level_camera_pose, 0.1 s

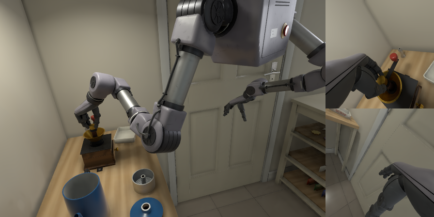R 378 509 969, 0 100 0, -69 0 72, 96, tips 15 -12 123, 26 105 124, 5 106 125, -16 106 122, -40 102 103. L -334 377 719, 0 100 1, 96 0 -29, 20, tips 14 -29 124, 22 -65 125, 5 -63 124, -12 -41 57, -27 -39 52. Base. Camera 1360, -3 41 91, 100 7 0
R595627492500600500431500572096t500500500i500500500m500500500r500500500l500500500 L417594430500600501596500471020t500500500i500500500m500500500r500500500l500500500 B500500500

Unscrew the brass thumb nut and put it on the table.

R594627492500600500431500572096 L416594430500600500598500522005t504473490i499515495m500511495r500498499l500499499
